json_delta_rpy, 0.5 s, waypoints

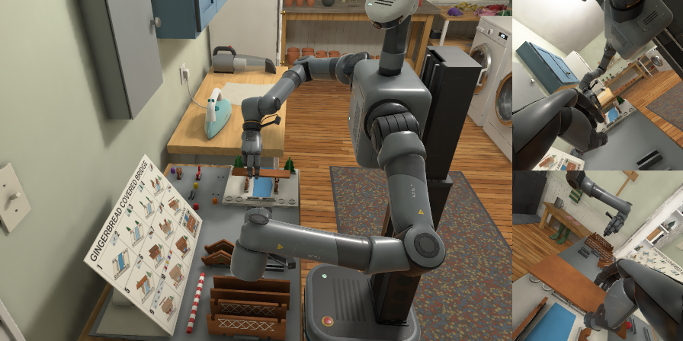R 455 -5 905, 0 16 -99, 1 99 16, 50, tips 17 14 124, 27 81 125, 6 81 125, -13 42 57. L 398 330 947, 0 -58 -81, 0 81 -58, 17, tips 17 -31 124, 25 -64 125, 6 -63 125, -13 -40 67. Base. Camera 347 1065 1638, 8 -82 -56, -100 -9 -1

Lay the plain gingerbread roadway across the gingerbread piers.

{"right": {"position": {"x": -0.5, "y": -63.6, "z": -41.1}, "rotation": {"roll": -9.2, "pitch": -0.6, "yaw": 0.1}, "grip": 0.37, "thumb": {"thumb_x": 3.0, "thumb_y": 21.0, "thumb_z": -3.0}, "index": {"index_x": -0.9, "index_y": -9.6, "index_z": -1.0}, "middle": {"middle_x": 0.0, "middle_y": -10.6, "middle_z": -2.1}, "ring": {"ring_x": 0.0, "ring_y": 1.0, "ring_z": 0.0}}, "left": {"position": {"x": 20.0, "y": 126.5, "z": -41.3}, "rotation": {"roll": 27.1, "pitch": 0.3, "yaw": 0.2}, "grip": 0.19, "thumb": {"thumb_x": 0.6, "thumb_y": 0.3, "thumb_z": -0.5}, "index": {"index_x": 0.2, "index_y": -0.7, "index_z": -0.4}, "middle": {"middle_x": 0.0, "middle_y": -0.5, "middle_z": 0.3}, "ring": {"ring_x": -0.1, "ring_y": 0.2, "ring_z": -0.5}}, "base": {"forward": -0.7, "left": 0.0, "turn_left": 0.0}}
